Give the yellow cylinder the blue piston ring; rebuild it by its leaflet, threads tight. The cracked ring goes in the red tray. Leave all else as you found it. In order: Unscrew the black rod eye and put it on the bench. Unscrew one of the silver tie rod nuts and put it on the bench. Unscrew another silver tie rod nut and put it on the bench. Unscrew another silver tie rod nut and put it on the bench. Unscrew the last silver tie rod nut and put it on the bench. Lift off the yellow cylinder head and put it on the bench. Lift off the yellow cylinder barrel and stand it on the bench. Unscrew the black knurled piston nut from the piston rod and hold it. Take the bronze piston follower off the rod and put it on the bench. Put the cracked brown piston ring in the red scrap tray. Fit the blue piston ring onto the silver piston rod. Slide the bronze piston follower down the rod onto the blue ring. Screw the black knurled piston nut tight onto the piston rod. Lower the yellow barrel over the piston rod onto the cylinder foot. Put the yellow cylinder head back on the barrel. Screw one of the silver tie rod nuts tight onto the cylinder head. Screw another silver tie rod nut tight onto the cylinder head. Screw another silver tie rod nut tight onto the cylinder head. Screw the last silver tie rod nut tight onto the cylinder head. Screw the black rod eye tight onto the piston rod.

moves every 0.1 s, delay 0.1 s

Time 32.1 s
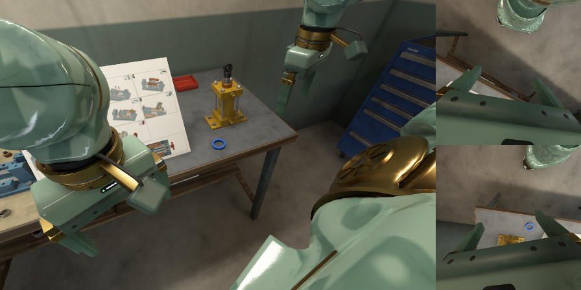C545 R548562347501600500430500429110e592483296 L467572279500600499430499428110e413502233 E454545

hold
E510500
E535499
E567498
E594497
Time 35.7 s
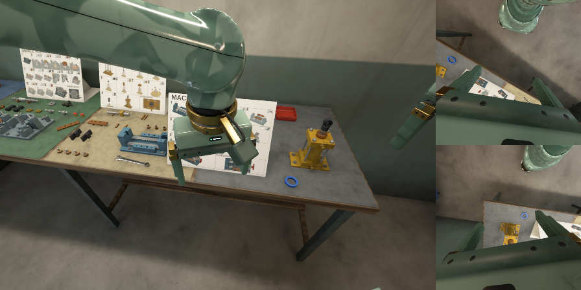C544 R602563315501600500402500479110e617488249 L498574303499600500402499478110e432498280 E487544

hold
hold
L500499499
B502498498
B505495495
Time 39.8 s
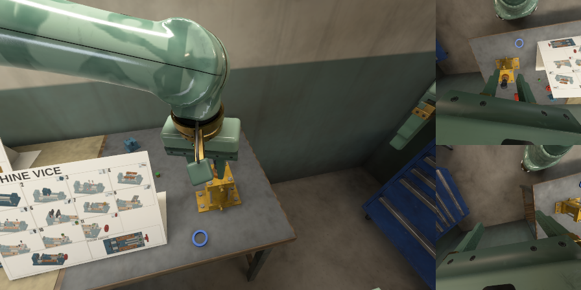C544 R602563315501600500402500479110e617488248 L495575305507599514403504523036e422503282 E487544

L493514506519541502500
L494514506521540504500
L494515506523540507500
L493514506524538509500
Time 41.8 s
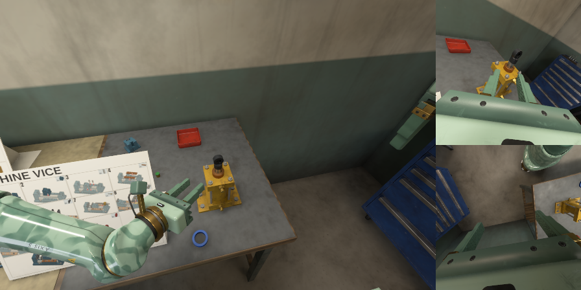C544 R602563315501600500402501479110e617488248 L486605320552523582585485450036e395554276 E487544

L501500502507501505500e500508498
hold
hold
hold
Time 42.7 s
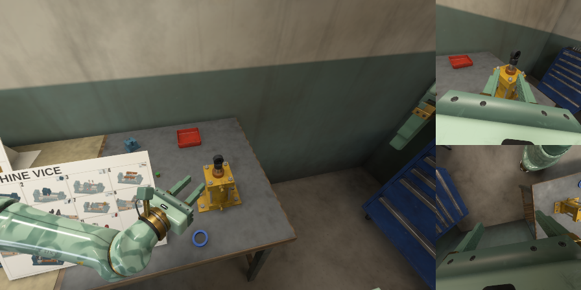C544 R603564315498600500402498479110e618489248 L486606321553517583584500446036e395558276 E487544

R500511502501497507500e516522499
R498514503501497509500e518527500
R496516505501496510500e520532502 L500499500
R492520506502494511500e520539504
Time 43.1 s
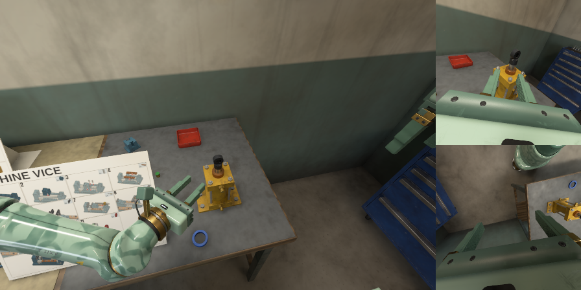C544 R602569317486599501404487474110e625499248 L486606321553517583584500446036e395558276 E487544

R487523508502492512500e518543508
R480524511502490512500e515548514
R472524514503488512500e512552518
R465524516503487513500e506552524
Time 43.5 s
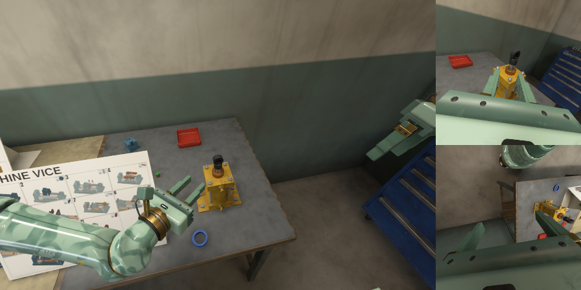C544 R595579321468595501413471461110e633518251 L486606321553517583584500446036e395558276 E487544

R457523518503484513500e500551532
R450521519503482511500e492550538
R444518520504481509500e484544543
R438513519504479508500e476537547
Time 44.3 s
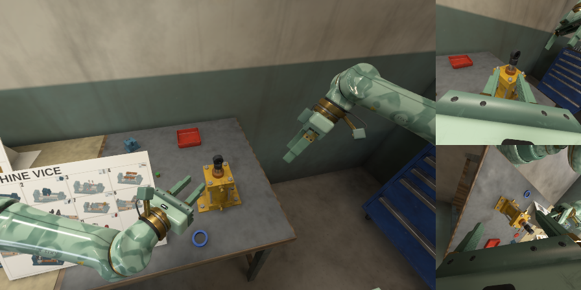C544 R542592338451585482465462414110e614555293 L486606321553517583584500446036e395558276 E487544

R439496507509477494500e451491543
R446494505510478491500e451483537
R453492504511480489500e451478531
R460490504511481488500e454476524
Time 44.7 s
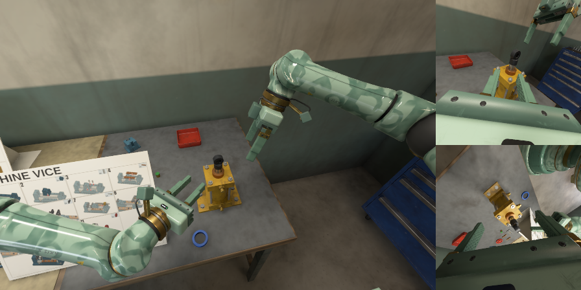C544 R520591341467592480490475404110e598551307 L486606321553517583584500446036e395558276 E487544

R467489504511483488500e458473518
R472489504511486489500e462474513
R478489504511489490500e468477508
R483490503510491491500e473480505
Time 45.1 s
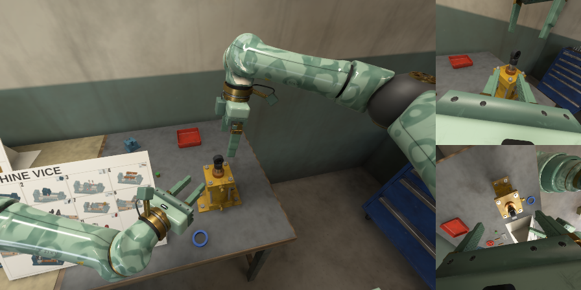C544 R506586343488599489511491401110e578540316 L486606321553517583584500446036e395558276 E487544

R488491503508493493500e478483503
R492494502505495495500e486489501
R495496501503497497500e492493500
R498498500
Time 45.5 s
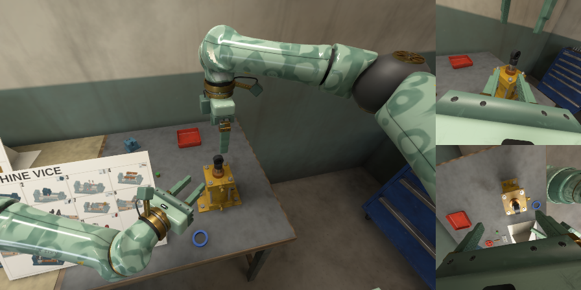C544 R501584344499600499521499402110e568533318 L486606321553517583584500446036e395558276 E487544

hold
hold
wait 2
R501512492500500500460 L511503509
R502524485501499500460 L521507518499501500500
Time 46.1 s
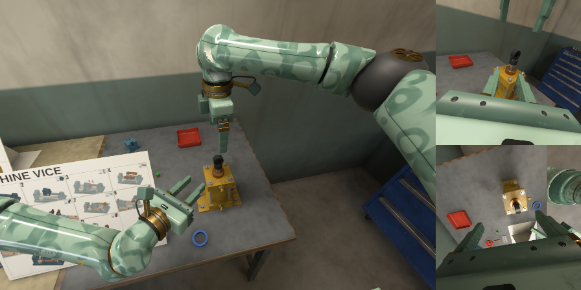C544 R501583345500600500521500402110e567532318 L486606321553517583584500446036e395558276 E487544

R503528486501499500460 L523508520
R502528488500500500468 L519507517499500501500
R501526493500500501500 L510503509
R500522497 L503500502
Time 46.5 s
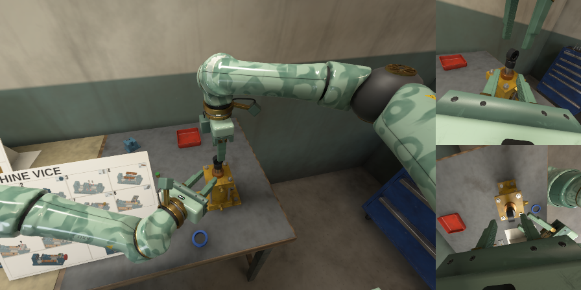C544 R502595339500600500522500402042e570539318 L495609329554518582584500445036e404560280 E487544

R500513499
hold
hold
hold
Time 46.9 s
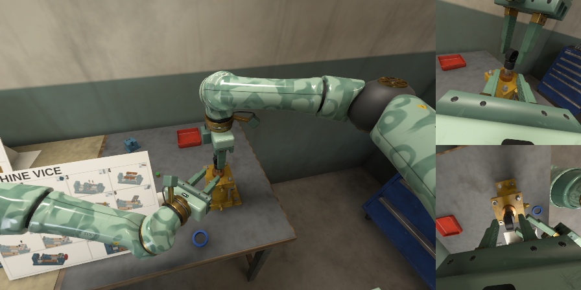C544 R502601338499600501522501402042e571543317 L496609330554519582584500446036e405560281 E487544

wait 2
R500499500500501500500 L503501505
R499499499500502500500 L507502511
R499500499500502500500 L509503513
R500500499500502500500 L508502512
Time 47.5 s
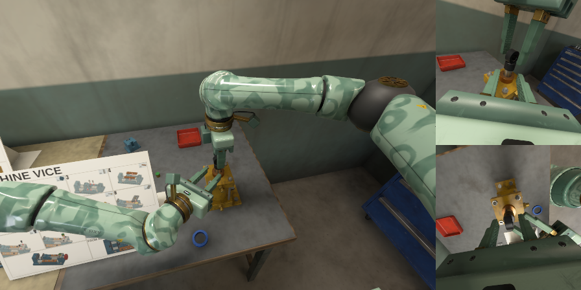C544 R502601338499600501521501402042e571543318 L498610332554519582584500446036e407561282 E487544

R500499499 L508502512
R500499499501501500465 L507502511
L504501506
R500499499500500500500
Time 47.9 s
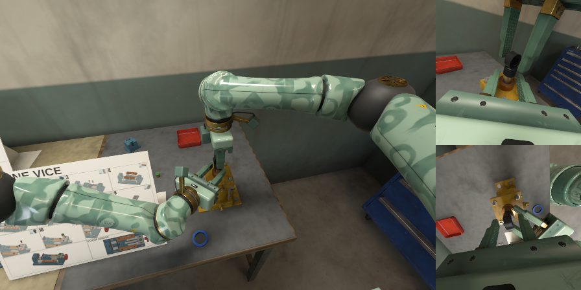C544 R502601338499600501518501402027e571542317 L501611338554518582584500446036e411561284 E487544

hold
L500499500
R500497500
R500494500
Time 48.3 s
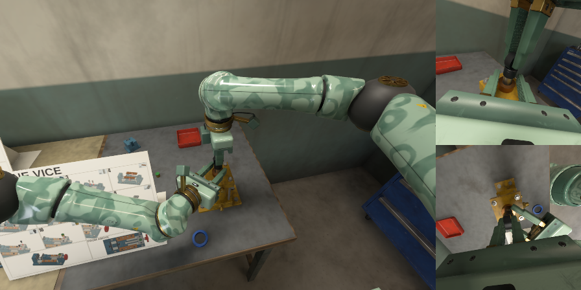C544 R502601338499600501518501402014e571542317 L502611338554519582584500446036e412561284 E487544

R500491500
R500489499
hold
R500493499 L500500499500500500471
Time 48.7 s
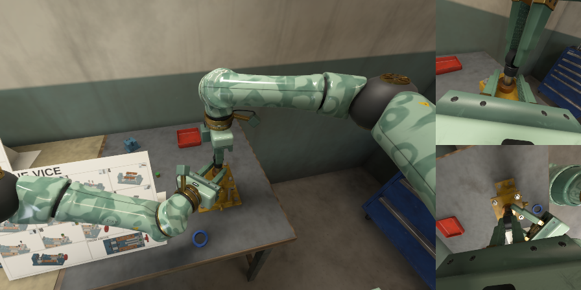C544 R502599338499600501518501402014e571541317 L502611338554519582584500445036e412561284 E487544

L500500499
hold
hold
R500496499500496500500
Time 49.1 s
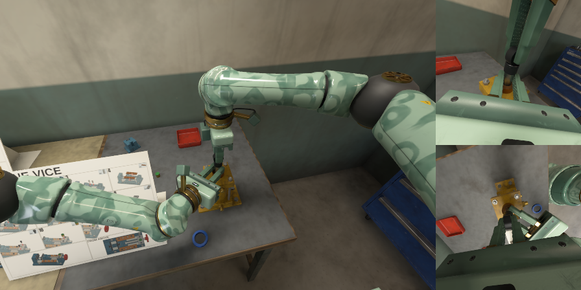C544 R502599338499600501518501402014e571541317 L502611338554519582584500445019e412561284 E487544

R500496499500476500500
R500496499500453500500
R500496499500444500500
R500496499500443501500
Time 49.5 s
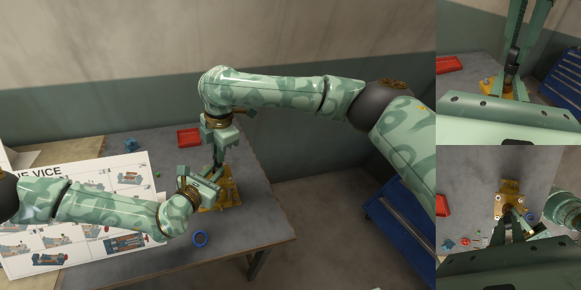C544 R502598338499600500562501421014e571543317 L502611338553519583584500446019e412561284 E487544

R500496498500443501500
R500496498499443500500
R500496498499442500500
R500497498499443501500
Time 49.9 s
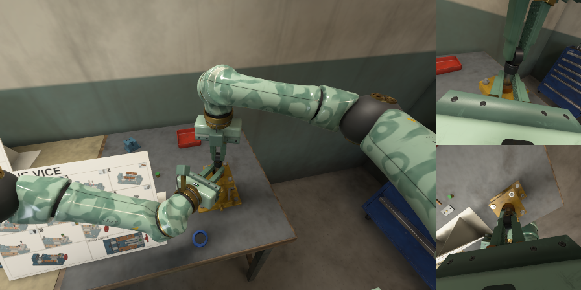C544 R502598338500600500600500498014e570550317 L502611338554519582584500445019e412561284 E487544

R501497498499444501500
R501496497499442500500e495518497
R501496497499442500500e494518497 Le501499501
R501497498498444500500e494514497
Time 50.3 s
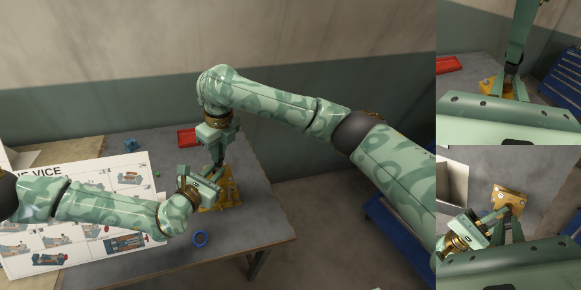C544 R502598338500600501565499576014e568557315 L502611338554519582584500445019e412561284 E487544

R501497498498444500500
R501497497499447500500
R501497498499468500500
R501497498498489499500
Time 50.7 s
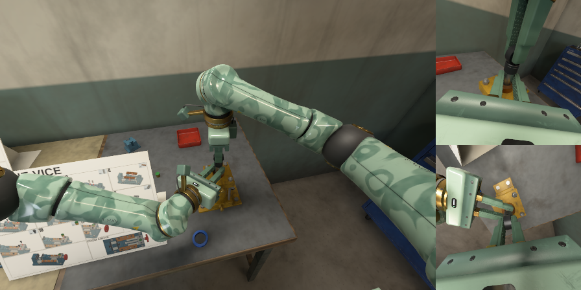C544 R502598338500600501492499600014e566565314 L502611338554519582584500445019e413560284 E487544

hold
hold
L499499499500500499517
hold
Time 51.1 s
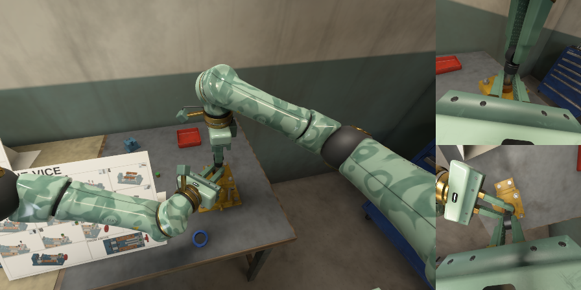C544 R501598338500600501487499599014e565565314 L502611338554519582584500445020e412560284 E487544

L500499499
hold
L500498498
R501499497 L495497490
R501502497 L488495480
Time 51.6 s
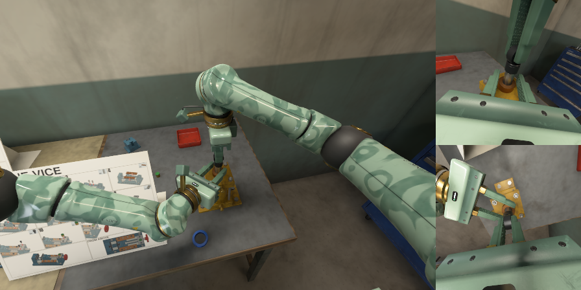C544 R502598338500600501487500599014e565565314 L502611338554519582584499445036e412560284 E487544

R501505497 L483494471499500501500
R501505498 L479494465496500503500e476491490
L477499461492500506500e477484491
R501501497499500499528 L477505461488500508500
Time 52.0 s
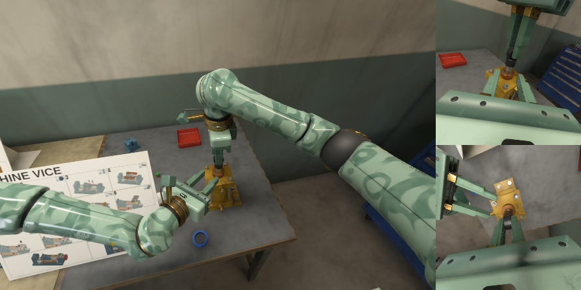C544 R502600338500600501487500599014e565567313 L494609326553522582584499445036e403558280 E487544

L478509463487500508500
R501501498499505499500 L480510466488500508500e479496486
R501501500499526500500 L484508474490500506500e483499487
R500500500500547500500 L489504482493500504500
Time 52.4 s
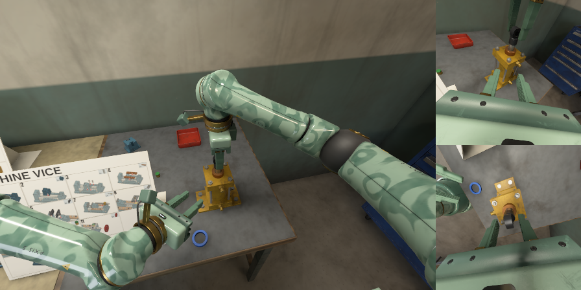C544 R502601338501600500490500600042e565567313 L484612311549543576584499446036e393553275 E487544

R500499500500556499500 L495501490
R500499499500558499500 L499500497499500501500
R500499500500558500500
R500499500500557500500e505488503
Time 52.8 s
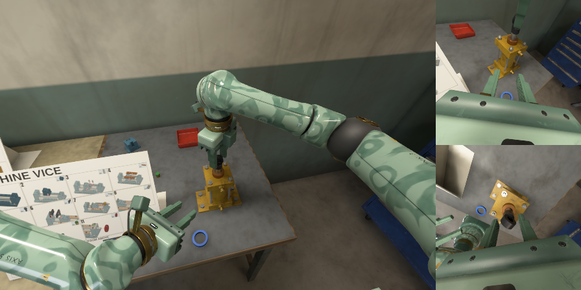C544 R502601338501600499565500576042e568560315 L481614306547549573584499446036e391552273 E487544

R500499500500558500500
R500499500501557500500
R500499500500559499500
R500499499500558500500
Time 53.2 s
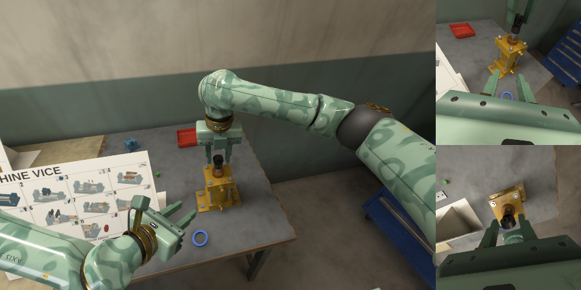C544 R502601338499600500600501497042e570554316 L481613306547550573584499446036e391552273 E487544

R500499500500557500500
R500499500500557500500
R500499500500558500500
R500499500500554500466
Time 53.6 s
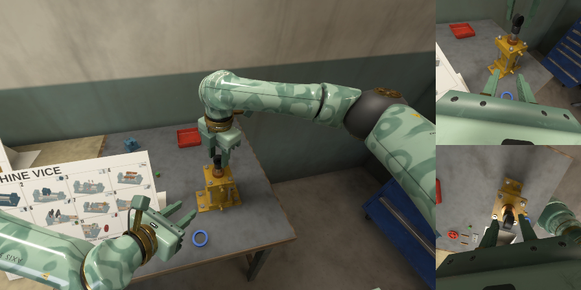C544 R501601338499600501560501420042e571546317 L481613306547550573584499446036e391552273 E487544

R500499500500532500500
R500499499500511500500
hold
R500499500500496500500
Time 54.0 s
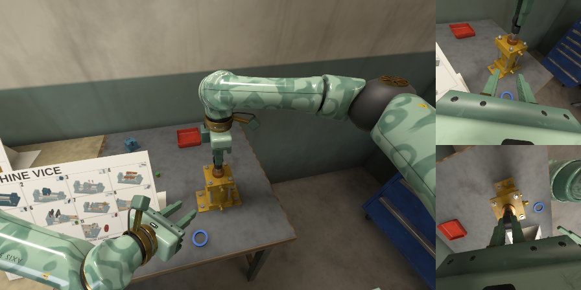C544 R502601338499600501512501401014e571542318 L481613306547550573584499446036e391552274 E487544

R500499500500475500500
R500500499500453500500e499516499
R500500499500445500500
R500500499500444500500 L500500499
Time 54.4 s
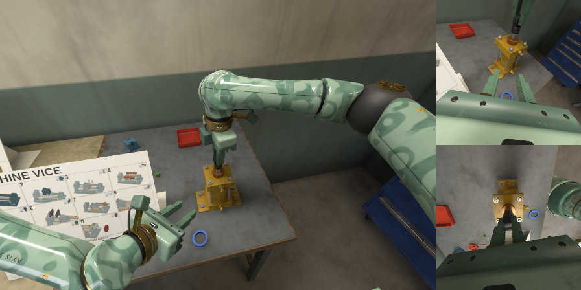C544 R502601338499600501548501412014e571546317 L481613306547550573584499446036e391552273 E487544

R501500499500443500500
R501500499500442500500
R500500499499443500500
R500500498499443500500
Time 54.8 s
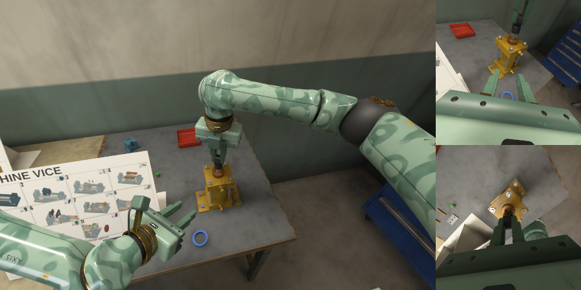C544 R502601338499600500598501481014e570552317 L481614306547550573584499446036e391552273 E487544

R501500498499443501500
R501500498499443501500e496518496
R501500498499443501500
R501500498499443500500
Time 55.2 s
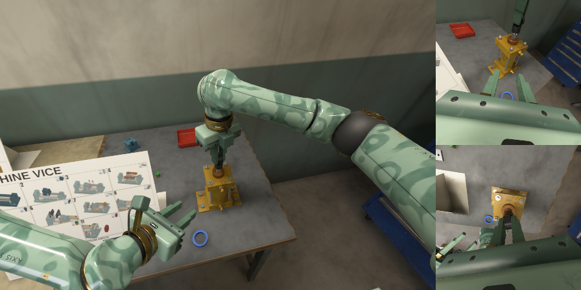C544 R502601338500600500577500564014e568559315 L481614306547550573584499446036e391552273 E487544

R501501498499443500500
R501501498498443500500
R501501498498443500500e492517495
R501501498498447500500
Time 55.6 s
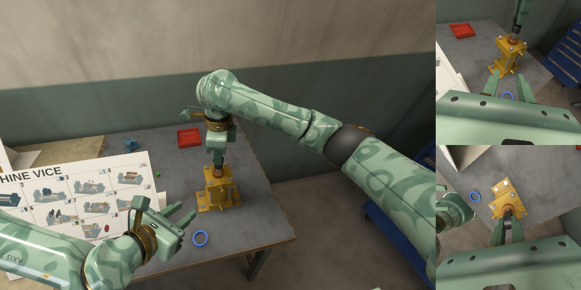C544 R502601338501600501500499600014e566565314 L481614306547550573584499446036e391552273 E487544

R501501498498467500500
R501501498499490500500
hold
hold
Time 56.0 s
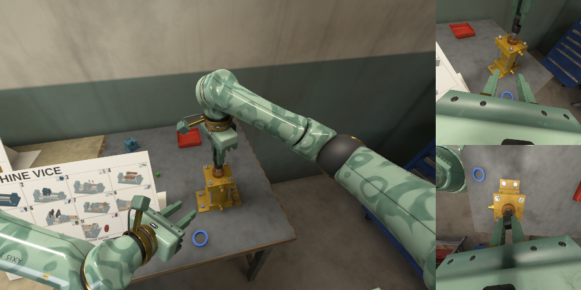C544 R502600338501600501451499587014e564570312 L481614306547550573584499446036e391552273 E487544

R501501498499500500528
hold
hold
hold
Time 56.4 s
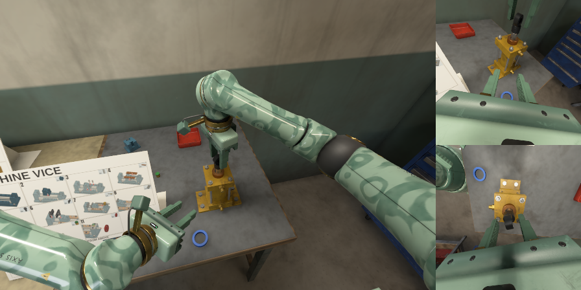C544 R502601338501600501450500587042e564570312 L481614306547550573584499446036e391552273 E487544

R500499499499514499500
R500499499499538499500
R500499500500553500500e506487504
R500499500501558500500
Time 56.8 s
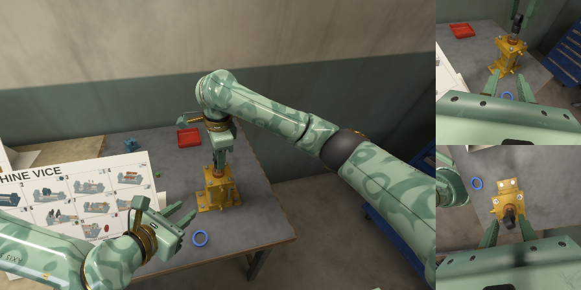C544 R502601338501600499487501599042e565567313 L481614306547550573584499446036e391552273 E487544

R500499500501558499500
R500499500500558499500
R500499500500558500500e506488503
R500499500501558500500
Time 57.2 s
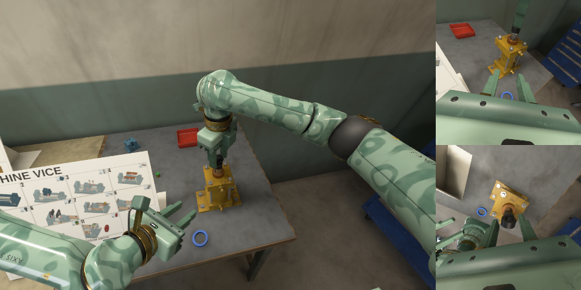C544 R502601338501600499569500572042e568560315 L481614306547550573584499446036e391552273 E487544

R500499500501558500500
R500499500500558500500
R500499499500557500500
R500499500500557500500
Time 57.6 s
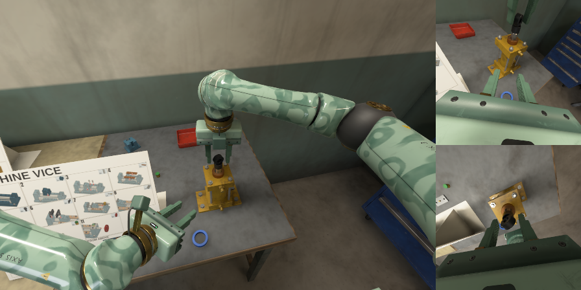C544 R502601338499600500598501480042e570552317 L481614306547550573584499446036e391552273 E487544

R500499500500558500500
R500499500500558500500
R500499500500545500466
R500499500500521500500
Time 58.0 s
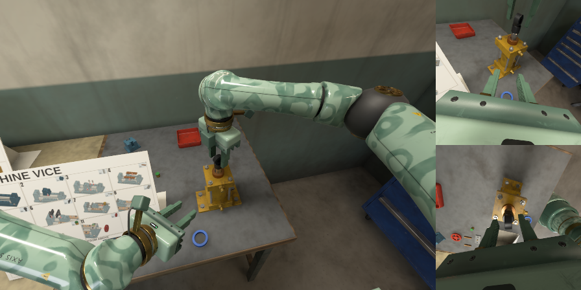C544 R501601338499600501558501418042e571547317 L481614306547550573584499446036e391552273 E487544

hold
R500500499500500500500
R500500499500487500500
R500500499500463500500
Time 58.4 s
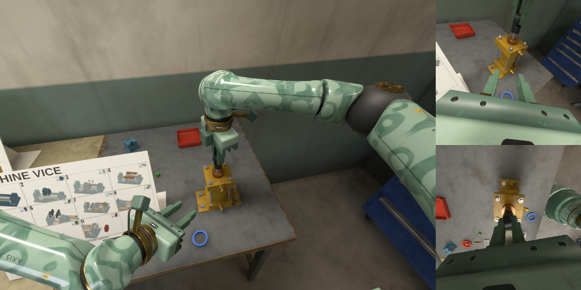C544 R501601338499600501551501414014e571545317 L481614306547550573584499446036e391552273 E487544

R500500499500446500500e499518498
R500500499499442500500
R500500499499442500500
R500500498500442501500
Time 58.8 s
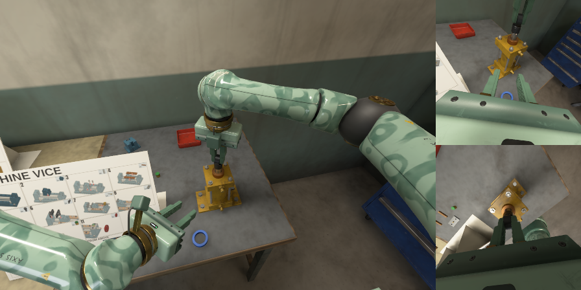C544 R501601338500600500597500477014e570551317 L481614306547550573584499446036e391552273 E487544

R500500498499442501500
R500500498499442501500
R501500498499442501500
R501500498499442501500e495518496
